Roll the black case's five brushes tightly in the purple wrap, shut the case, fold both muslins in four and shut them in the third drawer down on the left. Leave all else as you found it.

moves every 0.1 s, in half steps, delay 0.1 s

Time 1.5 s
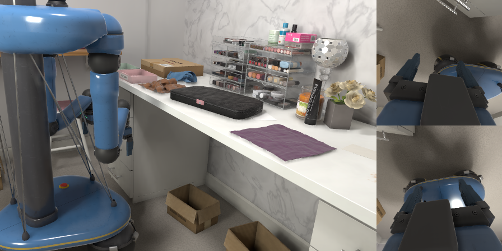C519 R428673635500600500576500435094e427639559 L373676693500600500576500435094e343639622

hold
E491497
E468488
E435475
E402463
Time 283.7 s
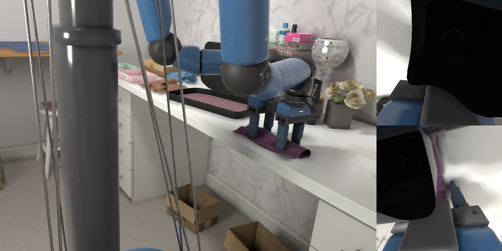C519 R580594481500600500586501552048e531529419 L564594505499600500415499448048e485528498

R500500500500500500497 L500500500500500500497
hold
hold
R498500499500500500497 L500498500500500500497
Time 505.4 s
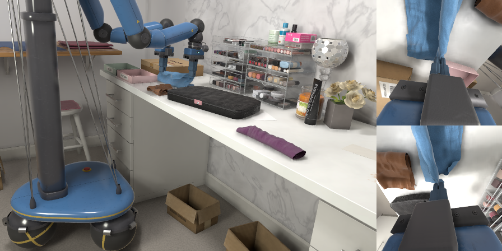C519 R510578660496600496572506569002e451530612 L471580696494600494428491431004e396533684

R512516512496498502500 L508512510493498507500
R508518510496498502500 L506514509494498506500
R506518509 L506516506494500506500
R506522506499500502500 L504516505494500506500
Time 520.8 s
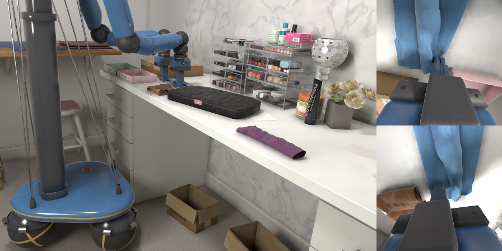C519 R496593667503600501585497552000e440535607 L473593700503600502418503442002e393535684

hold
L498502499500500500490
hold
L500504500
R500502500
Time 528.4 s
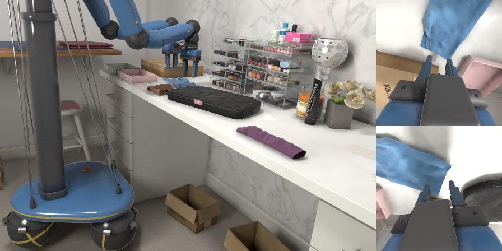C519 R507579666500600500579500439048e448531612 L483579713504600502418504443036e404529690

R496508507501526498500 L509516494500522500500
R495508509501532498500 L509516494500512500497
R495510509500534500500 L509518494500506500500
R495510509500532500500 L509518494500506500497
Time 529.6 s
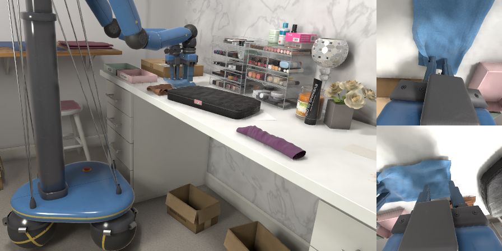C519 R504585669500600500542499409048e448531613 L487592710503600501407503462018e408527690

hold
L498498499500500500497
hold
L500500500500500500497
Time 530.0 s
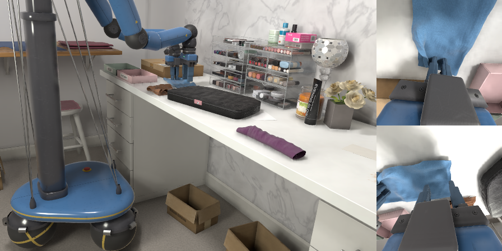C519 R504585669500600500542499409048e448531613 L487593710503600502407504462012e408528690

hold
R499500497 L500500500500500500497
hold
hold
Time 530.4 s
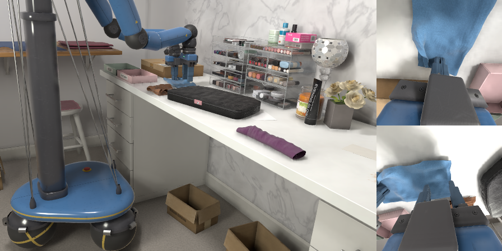C519 R504585669500600500542499409048e448531613 L487593710503600502407504462000e408527690

hold
hold
L499502502
hold
L498502499
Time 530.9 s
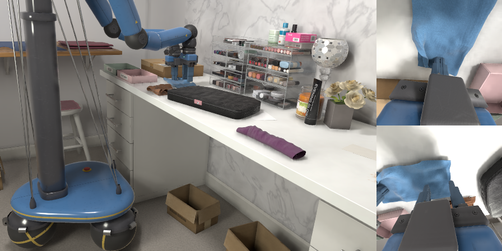C519 R504585669500600500542499409048e447531613 L487593711503600502407504462000e408527690

hold
L500502500
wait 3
L502500501500500500508
L504500500
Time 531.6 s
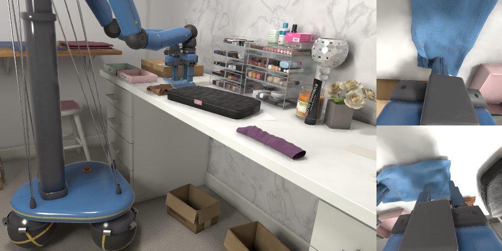C519 R504585669500600500542499409048e447531613 L487594710503600502407504462000e408527690

L506500501500500500514
L508500502
L507500504498500499521
L507500504
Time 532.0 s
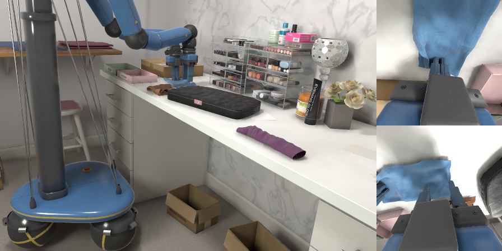C519 R504585669500600500542499409048e447531613 L488594711503600502407504462013e409527690

L508500502500500500507
L508500502
L508500502500500500507
L508500502
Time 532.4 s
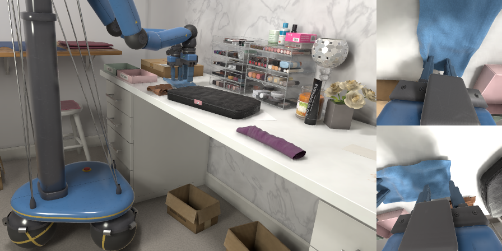C519 R504585669500600500542499409048e447531613 L490594712503600501407503462029e411525691

L505500503500500500507
L505500503
L507500504500500500507
L508500502
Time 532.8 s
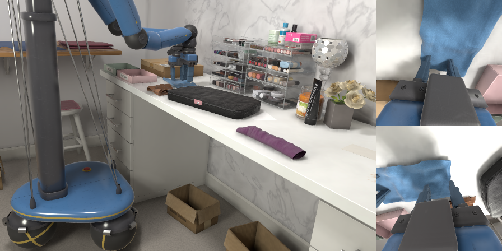C519 R504585669500600500542499409048e447531613 L491594712503600501407503462043e413524691

L508500502501500498507
L508500502
L508500502500500500507
L507500504
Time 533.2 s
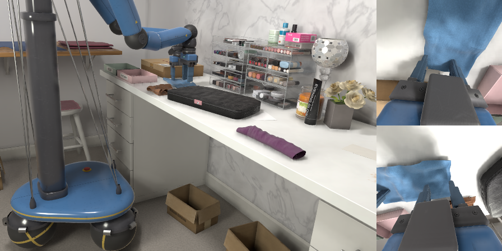C519 R504585669500600500542499409048e447531613 L493594713503600502407504462057e415523692

L505500503
hold
hold
hold
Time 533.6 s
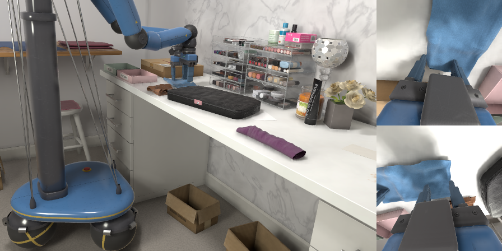C519 R504585669500600500542499409048e447531613 L494594713503600501407503462064e416522692

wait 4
L500476500
L496452502500498500490
L481446505501490498487
L463452510499482497500
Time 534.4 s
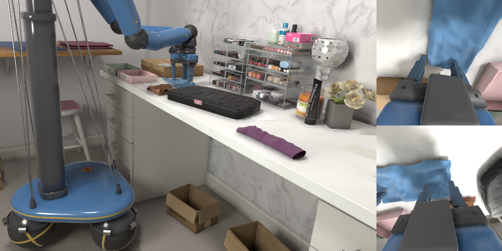C519 R505585669500600500542499409048e447531613 L494588714503600501408504462064e415523692

L455454512500478496500
L453452511502478497500
L453452511501478498500
L455452512501478498500
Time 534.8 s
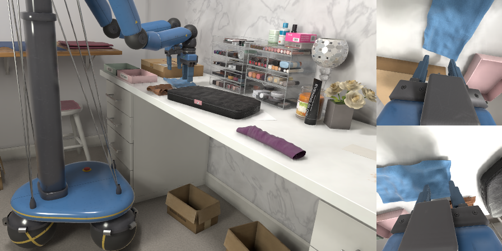C519 R504585669500600500542499409048e448531613 L485577716506600503415507448051e406529691

L455454512501478498500
L455456512499478497490
L446472516499478495500
L434490520500476493500
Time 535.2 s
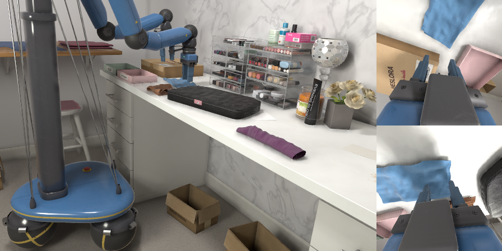C519 R505585669500600500542500409048e448531613 L475567719508600504425509435051e398532691

L428498522500474493500
L430500523500474493500
L430500523500474493500
L431498521501474491500
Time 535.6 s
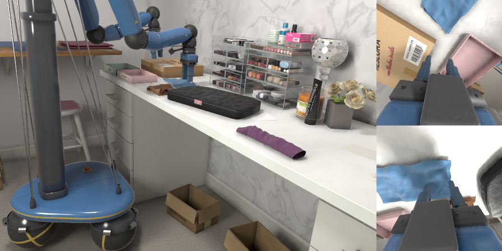C519 R504585669500600500542499409048e447531613 L460566723513599506440513421041e385537688

L431498521501474491500
L430498523500474493500
L430498523500474493500
L430498523500474493500
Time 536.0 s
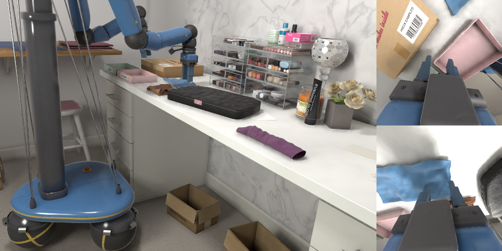C519 R504585669500600500542500409048e448531613 L444565728518598509458516411041e372539683

L430498523500474493500
L434498520501476494500
L459500513502486497500
hold
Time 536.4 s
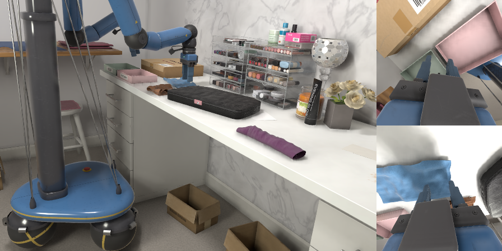C519 R504585669500600500542499409048e448531613 L429565733522597513477518404041e362539676

L500500500
hold
R500502500
R500510500
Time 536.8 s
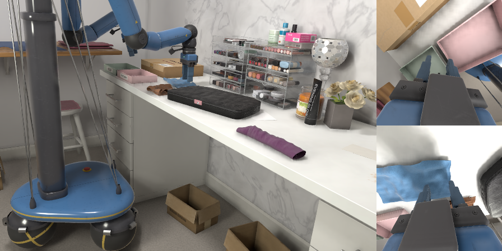C519 R505585669500600500542499409048e447531613 L427565734522597514479519404041e361539675

R500520500502502501500
R503524499
R503524499
R502520501
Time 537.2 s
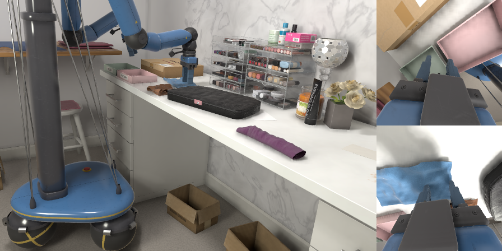C519 R505589669500600500541500409048e448531613 L427565734522597514479519404041e361539675

R500516500
R498514499
R498512499
R500508500
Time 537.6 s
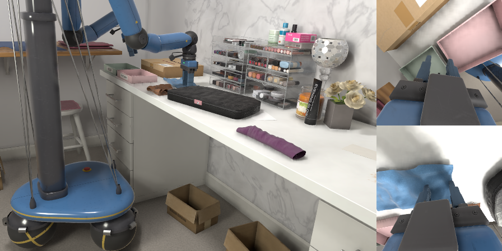C519 R505593669500600500541500409048e448531613 L427565734522597514479519404041e361539675

hold
hold
hold
R500500500
R500502500
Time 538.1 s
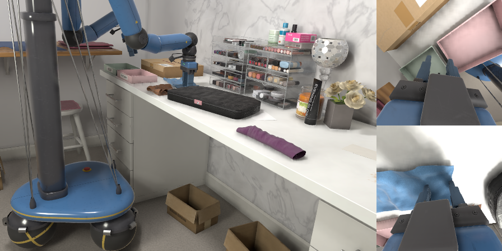C519 R505594669500600500541500409048e448531613 L427565734522597514479519404041e361539675

R500504500
hold
R498504499
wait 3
R500506500
hold
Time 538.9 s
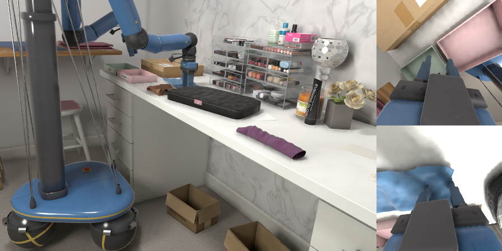C519 R505594669500600500541500409048e448531613 L427565734522597514479519404041e361539675

R498504499502500501495
hold
hold
R498506499499500502500
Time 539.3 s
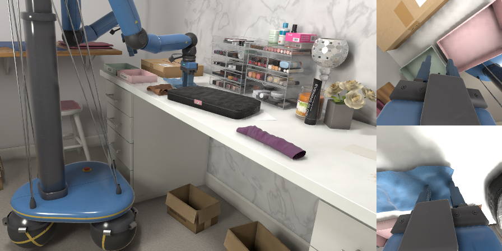C519 R505594669500600501541500409048e448531613 L427565734522597514479519404041e361539675

hold
hold
R500506500502500501496
hold
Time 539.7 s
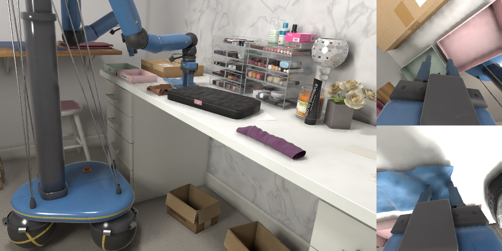C519 R505594669500600500541500409043e448531613 L427565734522597514479519404041e361539675

R498504499
R498506499500500500500
R498506499500500500496
hold
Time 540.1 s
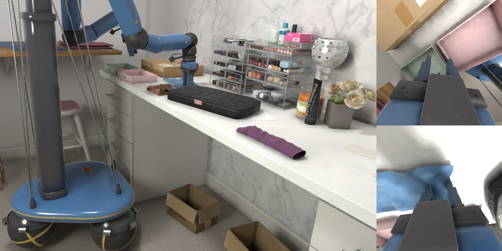C519 R505594669500600500541500409035e448531613 L427565734522597514479519404041e361539675

hold
hold
R498506499501500503495
hold
R498506499500500500500
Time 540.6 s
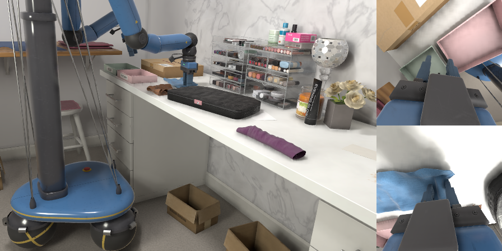C519 R505594669500600500541500409031e448531613 L427565734522597514479519404041e361539675

hold
R497506501500500500496
hold
hold
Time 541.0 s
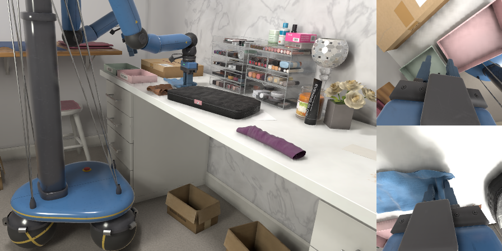C519 R505594669500600500541500409027e448531613 L427565734522597514479519404041e361539675

hold
R498506499501500503496
hold
hold
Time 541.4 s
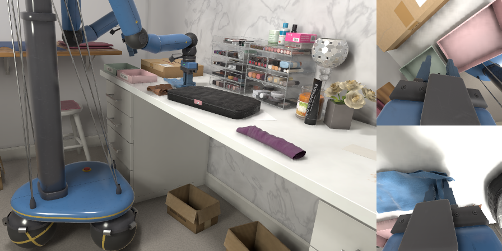C519 R505594669500600500541500409023e448531613 L427565734522597514479519404041e361539675

hold
R498506499500500500496
hold
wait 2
R498506499502500501495
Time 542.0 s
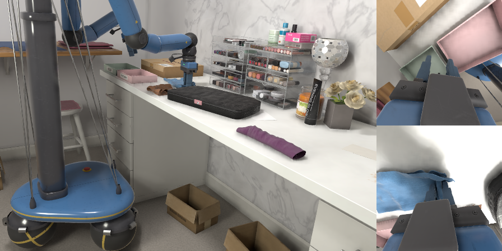C519 R505594669500600500541500409019e448531613 L427565734522597514479519404041e361539675

hold
hold
hold
R498508499499500502496
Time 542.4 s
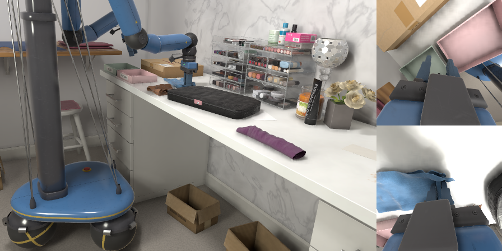C519 R505594669500600501541501409015e448531613 L427565734522597514479519404041e361539675

hold
hold
R497506501
R497506501500500500497
R500506500500500500505
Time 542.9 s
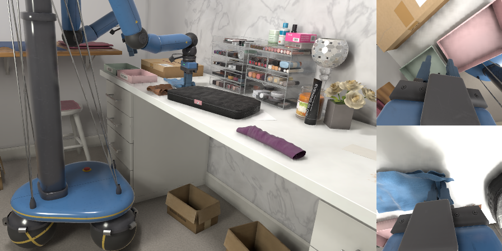C519 R505594669500600500541500409012e448531613 L427565734522597514479519404041e361539675

hold
R498508499
R498506499500500500505
hold
hold
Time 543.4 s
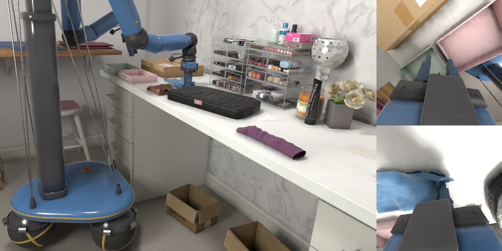C519 R505594669500600500541500409010e448531613 L427565734522597514479519404041e361539675

R498508499
hold
hold
R498506499
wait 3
R499494502500502500500
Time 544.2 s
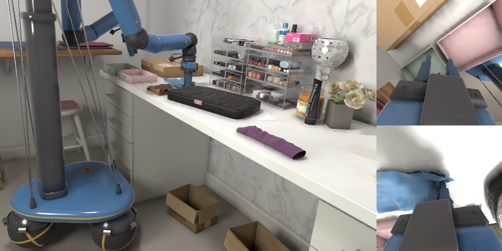C519 R505594669500600500541500409010e448531613 L427565734522597514479519404041e361539675

R499486502501504503500
R499482502501504503500
R499478502500504500500
R497476505498502499500
